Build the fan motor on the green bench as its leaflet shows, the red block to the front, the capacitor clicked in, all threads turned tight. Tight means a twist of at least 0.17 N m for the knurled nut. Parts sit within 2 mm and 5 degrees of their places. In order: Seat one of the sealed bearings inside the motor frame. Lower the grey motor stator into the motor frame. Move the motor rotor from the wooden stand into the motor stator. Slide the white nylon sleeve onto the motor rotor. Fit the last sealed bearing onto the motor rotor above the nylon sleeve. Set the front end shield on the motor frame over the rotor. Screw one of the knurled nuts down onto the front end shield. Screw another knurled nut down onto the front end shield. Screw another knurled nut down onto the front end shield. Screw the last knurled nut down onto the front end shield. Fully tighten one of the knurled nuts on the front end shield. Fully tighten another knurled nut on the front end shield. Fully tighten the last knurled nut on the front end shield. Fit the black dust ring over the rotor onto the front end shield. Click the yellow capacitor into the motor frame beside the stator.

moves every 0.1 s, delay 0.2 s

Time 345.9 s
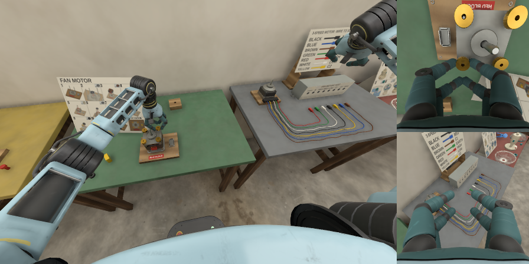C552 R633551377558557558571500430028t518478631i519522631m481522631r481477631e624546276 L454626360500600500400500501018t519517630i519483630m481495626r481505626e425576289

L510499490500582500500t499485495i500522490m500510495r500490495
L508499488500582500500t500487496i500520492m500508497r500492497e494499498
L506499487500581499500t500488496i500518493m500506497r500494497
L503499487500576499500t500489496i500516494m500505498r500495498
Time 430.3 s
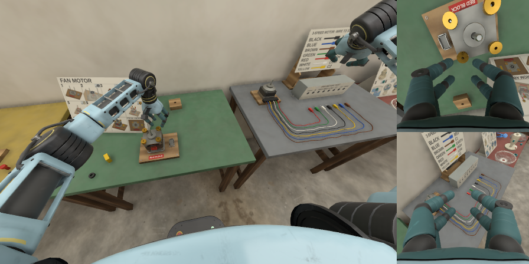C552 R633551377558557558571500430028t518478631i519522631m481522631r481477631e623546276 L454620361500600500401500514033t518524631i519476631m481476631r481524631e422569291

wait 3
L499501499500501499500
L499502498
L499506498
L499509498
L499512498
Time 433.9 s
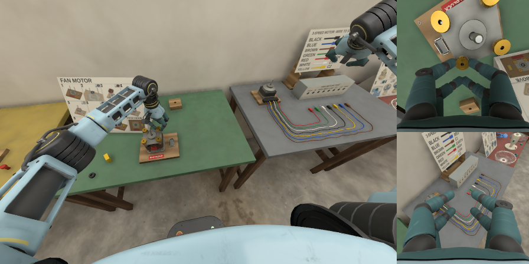C552 R633551377558557558571500430028t518478631i519522631m481522631r481477631e624546276 L455626361500600500404500529018t519516630i519482631m481494627r481504627e423571290

L503499496500524500500m500528479
L503499496500520500500
L502499497500515500500
L501499497500512500500
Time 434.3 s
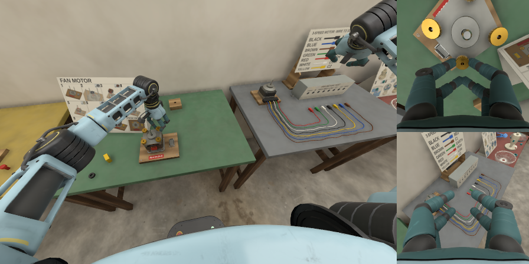C552 R633551377558557558571500430028t518478631i519522631m481522631r481477631e624546276 L456626360500600500414500552018t520516630i519482631m481494627r481504627e423570290

L501499497500510500500
L501499497500509500500
L501499497500509500500
L501499497500508500500
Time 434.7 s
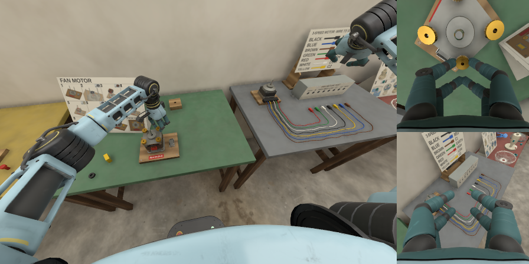C552 R633551376558557558571500430028t518478631i519522631m481522631r481477631e624546276 L457626360500600500423500564017t520516630i519482631m481494627r481504627e422570290

L501499497501509500500t498472485i501541472
L502499498501509500500i501541472
L502499499500508500500i501541473m500528480
L502499499500508500500t498473486i502540473r500473480
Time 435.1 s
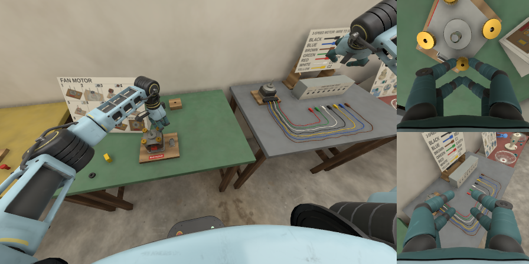C552 R633551377558557558571500430028t518478631i519522631m481522631r481477631e624546276 L457626359500600500429500570017t520516630i519483631m481494627r481504627e422570291

L502499499500509500500i502540473
L503499498501513500500i502540473
L503499498501517499500t499473486i502540473
L503499498500516499500i502540473
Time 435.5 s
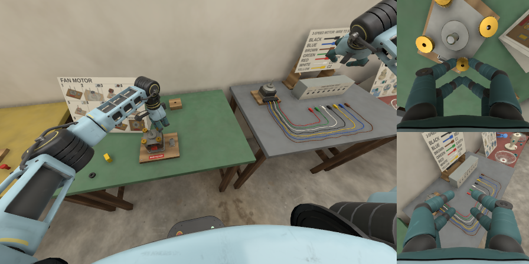C552 R633551377558557558571500430028t518478631i519522631m481522631r481477631e624546276 L457626359500600500435500576017t519516630i519483631m481494627r481504627e422570291

L503499498500513499500i502540473
L505499500500509500500t499475487i502539475m500527481
L505498500501507500500i502538475r500474481
L505498500501506500500t499476488i502537476m500526482r500475482
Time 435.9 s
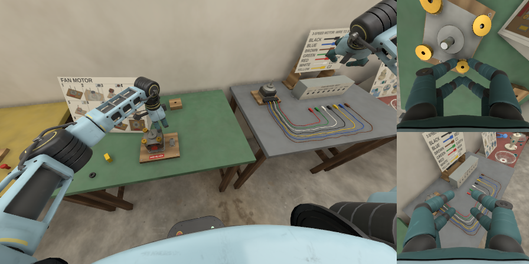C552 R633551377558557558571500430028t518478631i519522631m481522631r481477631e624546277 L457626359501600500448501585015t519515630i519484630m481494627r481504627e422570291

L505498500501506500500t498476488i502537477
Li503537477m500525483r500475483
Lt498477488i503536477r500476483
Li503536477
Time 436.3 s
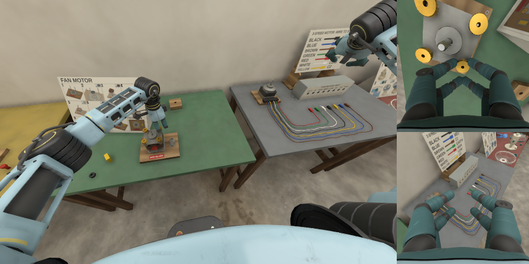C552 R633551377558557558571500430028t518478631i519522631m481522631r481477631e624546277 L457626358500600500454500589015t520515630i519484630m481494627r481504627e422570291

Lt498477489i503536478m500524484
L505498501500501499500i503536478r500476484
Li503536478
Li503536478
Lt499478489i503535478r500477484
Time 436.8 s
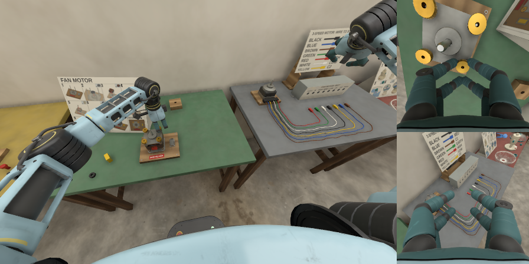C552 R633551377558557558571500430028t518478631i519522631m481522631r481477631e624546277 L457626358500600500456500590015t519514630i519484630m481494627r481504627e422570291

L502499499500500500500i504535479m500523485
Lt499479490i504535479
Li504535479
L503499500i504534479
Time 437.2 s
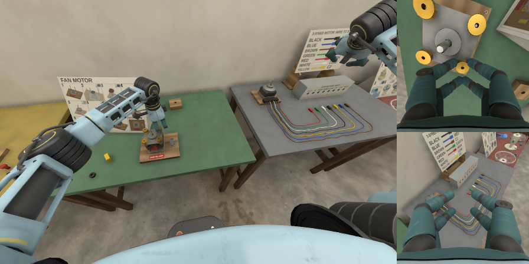C552 R633551377558557558571500430028t518478631i519522631m481522631r481477631e624546277 L457626358500600499456501590013t519514630i519485630m481494627r481504627e422570291

Lt499482491i502529483m500520487r500480487
Lt500492497i502513494m500509495r500491495
Lt500501500i500499500m500499500r500501500
Lt500503500i500497500m500496500r500504500
Lt500504500i500496500m500494500r500506500
Lt500510500i500491500m500486502r500515502
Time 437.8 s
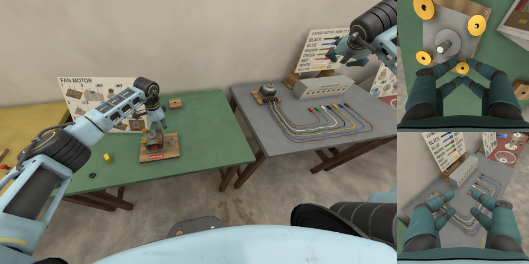C552 R633551377558557558571500430028t518478631i519522631m481522631r481477631e624546276 L457626358500600499456501590018t519516630i519482630m481492627r481506627e421570290

Lt499511500i500490500m500486503r500516503
Lt499508501i500494501m500487503r500514503
Lt500502501i500498500r500509502
Lm500495501
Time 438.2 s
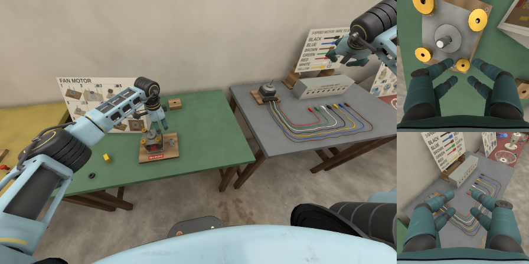C552 R633551377558557558571500430028t518478631i519522631m481522631r481477631e623546276 L457626358500600499456501590036t519526630i519474631m481481629r481519629e420570290

Lt500498500i500501500m500498501
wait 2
L502499500
L505498501501500500500
L505498501
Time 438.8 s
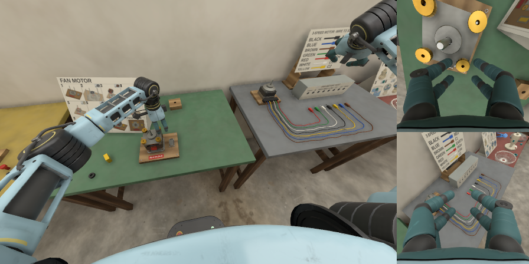C552 R633551377558557558571500430028t518478631i519522631m481522631r481477631e623546276 L457626358500600499456501590036t518526631i519474631m481475631r481525631e421570290

hold
hold
hold
hold
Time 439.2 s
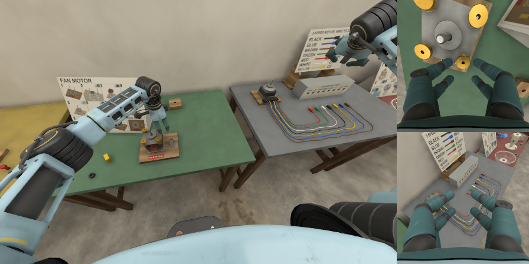C552 R633551377558557558571500430028t518478631i519522631m481522631r481477631e623546276 L458626358500600500456500590036t518526631i519474631m481475631r481525631e422570291

L498500498
hold
L497500498
L498500498
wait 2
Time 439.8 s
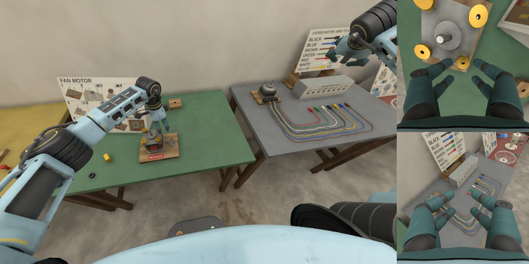C552 R633551377558557558571500430028t518478631i519522631m481522631r481477631e623546276 L458626358500600500456500590036t518526631i519474631m481475631r481525631e421570290

L498499498500501499500t500499500m500501500
L497499497500499499500t500492498i500512497m500513497r500488497
L496499499500487500500t500497500i500503500m500503500r500498500
L495500502500471500500t500489497i500517495m500517494r500483495
L494500505500451500500t500502501i500497501m500496501r500503501
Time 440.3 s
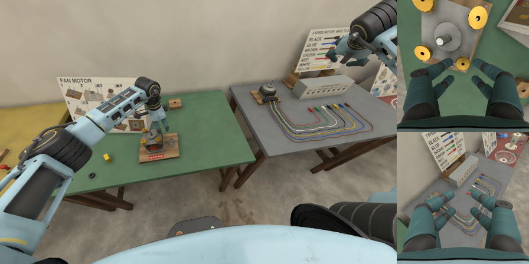C552 R633551377558557558571500430028t518478631i519522631m481522631r481477631e623546276 L458626358501600500456500590032t518524631i519476631m481477631r481524630e421570290

L492500505500438500500
L491499505500437500500i500495502r500508503
L491499503500444500500t500497501m500502501r500499502
L493499501500462500500m500504501r500497501
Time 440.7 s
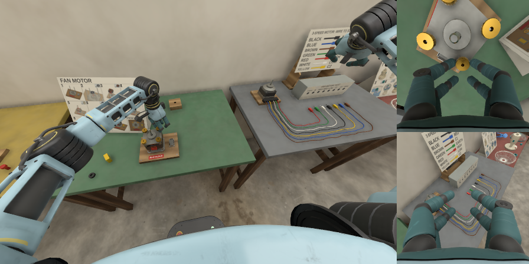C552 R633551377558557558571500430028t518478631i519522631m481522631r481477631e623546276 L456626360501600500423500564026t518521630i519479630m481482630r481518629e422570290

L496500499500479500500t500495500r500495500
L498500498500491500500t500495500i500501500m500505500r500494500
Lt500496499i500507498m500505498r500495498
Lt500487495i500523492m500520491r500480492
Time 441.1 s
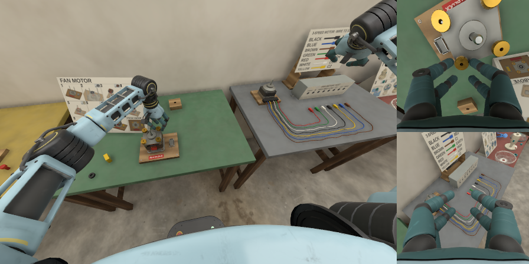C552 R633551377558557558571500430028t518478631i519522631m481522631r481477631e624546276 L454626361500600500402500520026t518518631i519476632m481483631r481518631e422571290

Lt500477488i500537481m500533480r500467480
Lt500471483i500543472m500537473r500463473
Lt500472484i500541474m500529479r500471478
L500499498500504500500
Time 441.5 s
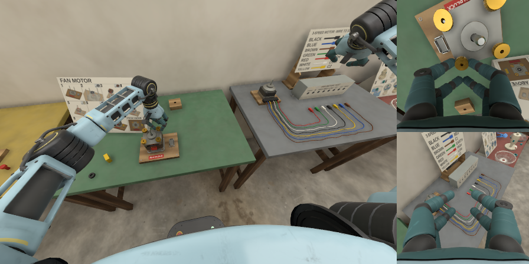C552 R633551377558557558571500430028t518478631i519522631m481522631r481477631e624546276 L454626360500600500402500518019t518515630i519481631m481495627r481506627e422571290

L501498498500509500500t500473485r500472479
L502498498500515500500m500527480
L503499497500520500500
L503499497500523500500t500474486i500540475m500527481r500472480
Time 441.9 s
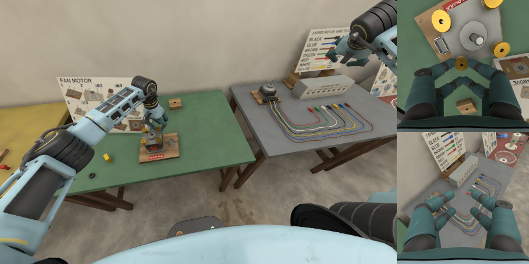C552 R633551377558557558571500430028t518478631i519522631m481522631r481477631e624546276 L454626360500600500403500523018t519514630i519481631m481496626r481505627e422571290

L503499497500523500500
L503498498501519500500
L502498498501515500500i500539476r500473480
L502498499501511500500t499475487i500538477m500526482r500473481
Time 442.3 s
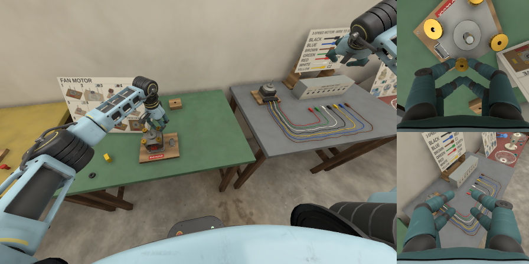C552 R633551377558557558571500430028t518478631i519522631m481522631r481477631e624546276 L455626360500600500412500547017t520514630i519482631m481495627r481505627e422570291

L502498499500510500500r500474481
L502498500500509500500i500537478m500525482r500474482
L503498500500509500500t499477488i501536479m500525483r500475483
L503498500500513500500i501535480m500524484
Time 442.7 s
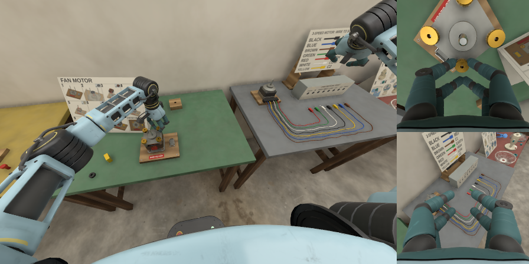C552 R633551377558557558571500430028t518478631i519522631m481522631r481477631e624546277 L456626360500600500417500555015t520514630i519482630m481495627r481505627e422570291

L504498499501518500500t499478489i501534480m500523484r500476484
L504498498501522500500i501534481m500523485
L505498498501523500500t498479489i501533481r500477485
L505498499500520500500t498479490i501532482m500522486
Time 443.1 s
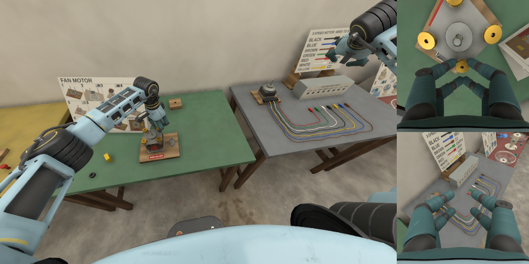C552 R633551377558557558571500430028t518478631i519522631m481522631r481477631e624546277 L456626359500600500426500567015t520514630i519483630m481495627r481505627e422570291

L505498500500515499500t498481490i501531483r500478486
L506498500501512499500t499482491i501529484m500521487r500479487
L506498500501510499500t499482492i501528485m500520488
L506498500501509500500t499483492i502528485m500519488r500480488
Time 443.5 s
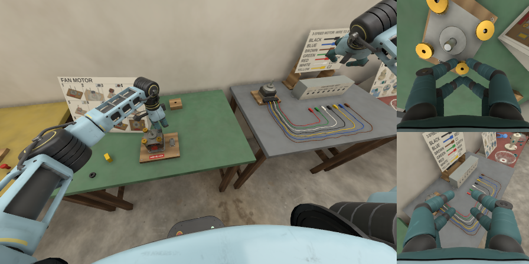C552 R633551377558557558571500430028t518478631i519522631m481522631r481477631e624546277 L456626358500600500441501581012t520512629i519484630m481495627r481505627e422570291

L506498500501509500500i502527485
L507498500501510500500t498484493i502526487m500518489r500481489
L507498500501512500500t498485494i502524488m500517490r500482490
Lt498486494i502523488r500483490
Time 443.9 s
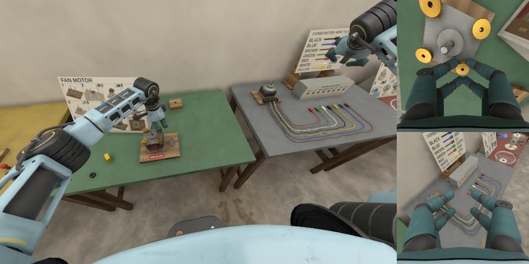C552 R633551377558557558571500430028t518478631i519522631m481522631r481477631e625546277 L457626358500600500449500586010t520512629i519486629m481495627r481505627e421570290

L507497501500506499500i502522489m500516491
Lt498488494i502520490m500514492r500485491
Lt498489495i503519491m500513493r500486493
Li503518492m500512494r500487494
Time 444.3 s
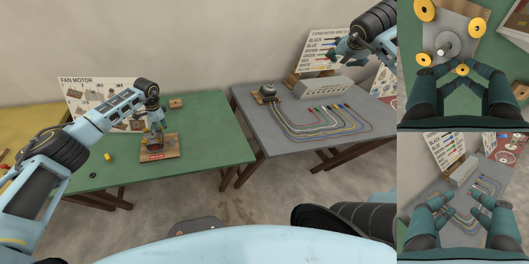C552 R633551377558557558571500430028t518478631i519522631m481522631r481477631e625546277 L457626358500600500456500590010t520512630i519486629m481495627r481506627e421570290

Lt498489496i503517492r500488494
L502499499500500500500i503517492
Li503517492m500512494
Li503517492
Lt499490495i503517492
Li503517492
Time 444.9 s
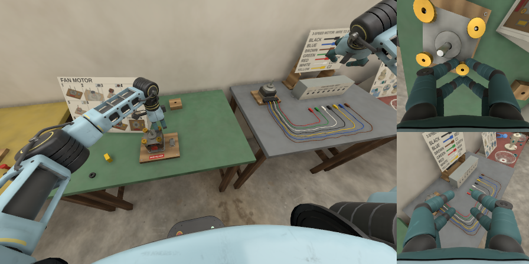C552 R633551377558557558571500430028t518478631i519522631m481522631r481477631e624546276 L456626357500600499456501590010t519511630i519486629m481495627r481506628e420570290

L501499499500500500500i503516492
Li504516493
L501499499m500511494
Lt499490496r500489493
L500499499t499489496i500517493r500488493
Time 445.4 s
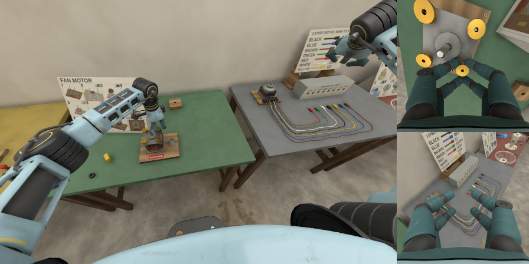C552 R633551377558557558571500430028t518478631i519522631m481522631r481477631e624546276 L455627357500600499456501590008t519511629i519486629m481495627r481506628e420570290

Lm500511493
Lr500489493
Lt499490496
Li500515493
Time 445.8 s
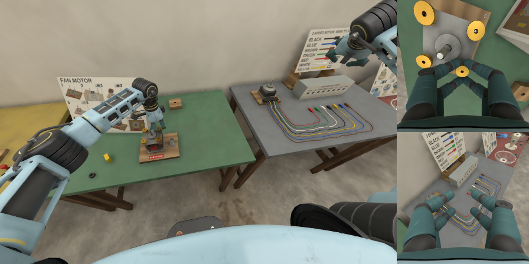C552 R633551377558557558571500430028t518478631i519522631m481522631r481477631e624546276 L455627357500600499456501590003t518508629i519490628m481495627r481506627e419570290

Lt500494497i500510496m500506496r500494496
Lt500499499i500502499m500498499r500502499
Lt500502500i500498500m500494500r500506500
Lt500504500i500496500m500492501r500507501
Lt500507501i500493501m500490502r500510502
Lt500515501i500484502m500485503r500514503
Lt500516501i500481502m500487503r500513503
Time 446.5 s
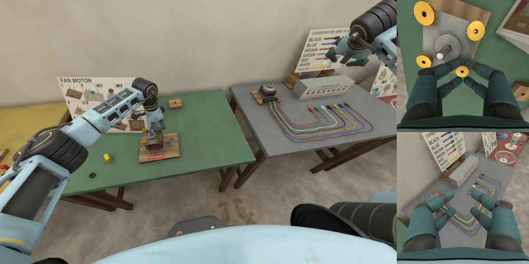C552 R633551377558557558571500430028t518478631i519522631m481522631r481477631e624546276 L455627357500600499456501590007t519511629i519488628m481489627r481511627e419570290

Lt500510501i500479502m500490502r500510502
Lt500503501i500483502m500494502r500506502
Li500497501r500503501
Li500505501
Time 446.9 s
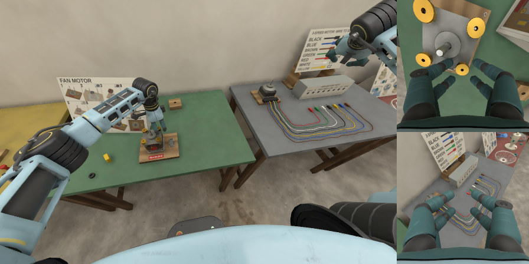C552 R633551377558557558571500430028t518478631i519522631m481522631r481477631e623546276 L455626357500600499456501590037t519526630i519473630m481477630r481524630e419570289

Li500508500
Li500507500
Lm500501500r500499500
Li500504499
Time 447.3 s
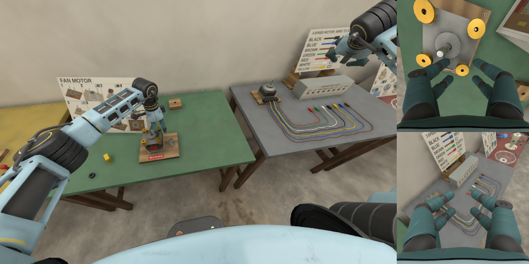C552 R633551377558557558571500430028t518478631i519522631m481522631r481477631e624546276 L455626357500600499456501590039t519526631i519470631m481473631r481526631e419570289

hold
hold
L505498500
L509496502501500499500i500501500
L509496502
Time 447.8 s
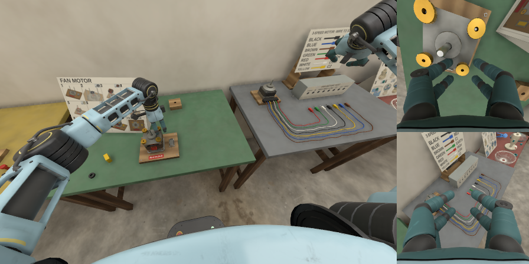C552 R633551377558557558571500430028t518478631i519522631m481522631r481477631e623546276 L455626357500600499456501590035t519526631i519475631m481474631r481526631e419570290

Li500499500
L503499499501501500500
hold
hold
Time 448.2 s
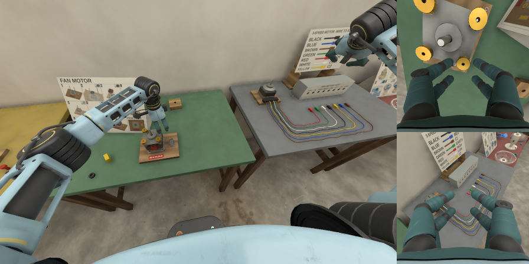C552 R633551377558557558571500430028t518478631i519522631m481522631r481477631e623546276 L458626358501600500456500590034t519526631i519475631m481474631r481526631e421569290

hold
L498500499500499500500
L497500499
hold
L497500498500500500500
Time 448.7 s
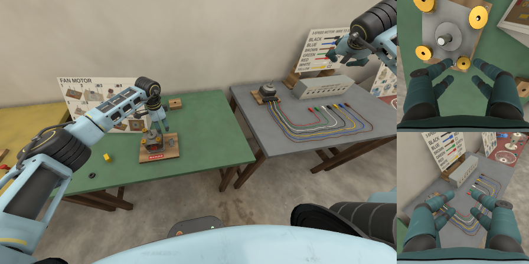C552 R633551377558557558571500430028t518478631i519522631m481522631r481477631e623546276 L458626358500600500456500590035t519526631i519475631m481474631r481526631e421569290

hold
L499500498500501500500
hold
hold
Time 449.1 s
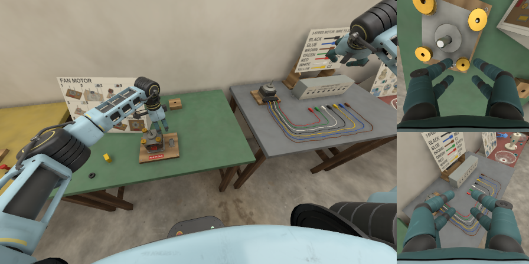C552 R633551377558557558571500430028t518478631i519522631m481522631r481477631e623546276 L457626358500600500456500590035t519526631i519475631m481474631r481526631e420569290

hold
Lt500497499i500504499m500505499r500495499
L500499499500501499500t500488497i500518495m500518495r500482495
Lt500490500i500510500m500510500r500490500
Lt500496499i500504499m500505499r500495499
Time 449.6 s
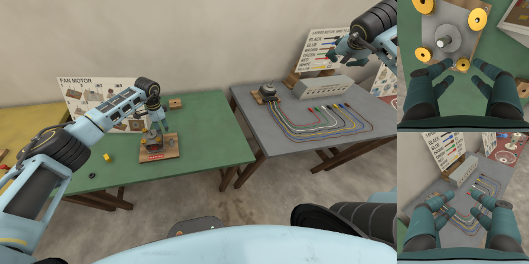C552 R633551377558557558571500430028t518478631i519522631m481522631r481477631e623546276 L457626358500600500457500590032t519524631i519476630m481476631r481524631e420569290

Lt500488496i500519492m500516493r500484493
Lt500477488i500536478m500532480r500469480
Lt500473485i500541472m500535474r500465474
L500499499500501500500t500472485i500542471m500529479r500471479
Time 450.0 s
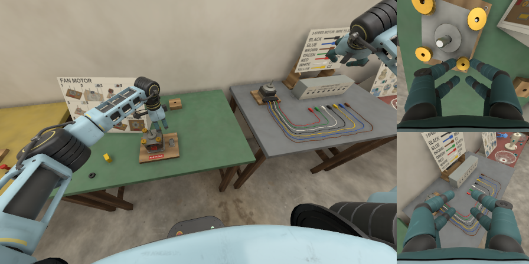C552 R633551377558557558571500430028t518478631i519522631m481522631r481477631e624546276 L458626358501600500457500590019t519518630i519482629m481491627r481509627e421569290

L501499498500506500500t500472485
L501499497501512500500
L501499496501518500500
L501499495501521500500
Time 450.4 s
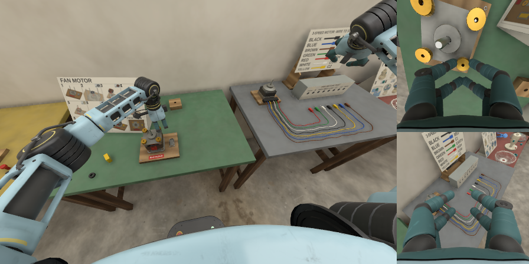C552 R633551377558557558571500430028t518478631i519522631m481522631r481477631e624546276 L458626358501600500460501592017t519517629i519483629m481495625r481505625e421569290

L501499495500521500500
L501499496500518500500
L501499497500513500500
hold
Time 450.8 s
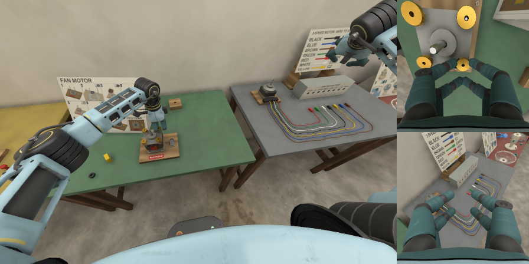C552 R633551377558557558571500430028t518478631i519522631m481522631r481477631e624546276 L458626357501600500481500598016t520516629i519484629m481495626r481505626e420569290

hold
hold
hold
hold
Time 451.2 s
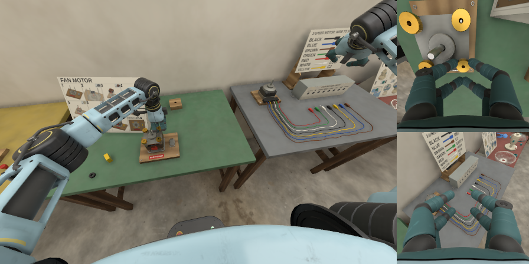C552 R633551377558557558571500430028t518478631i519522631m481522631r481477631e624546276 L458626357501600500487500599015t520516629i519485629m481495626r481505626e420569290

L501499499500500500500
hold
L501499499
hold
Lt499483492i501527485m500519488r500481488
Lt500497499i500505498m500503498r500497498
Lt500502500i500498500m500498500r500502500
Lt500504500i500497500m500495500r500505500
Lt500506500i500494500m500489501r500511501
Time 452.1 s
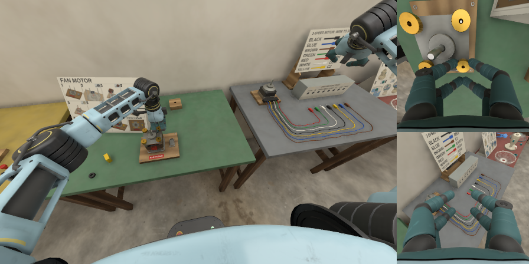C552 R633551377558557558571500430028t518478631i519522631m481522631r481477631e624546276 L457626357501600500487500599017t519516629i519484629m481495626r481505626e419569290

Lt499508501i500493501m500486503r500514503
Lt499507502i500492501m500486504r500514504
Lt499503502i500496502m500490504r500511504
Li500499501m500493503
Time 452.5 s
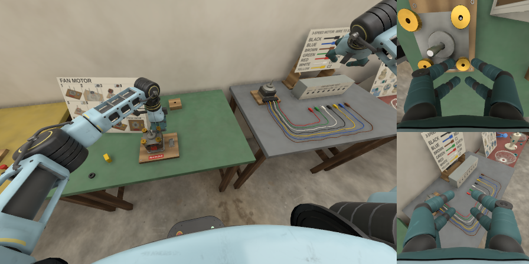C552 R633551377558557558571500430028t518478631i519522631m481522631r481477631e623546276 L458626357501600500487500599031t519524630i519477630m481483628r481516628e419569290

hold
hold
Lm500499500r500501500
hold
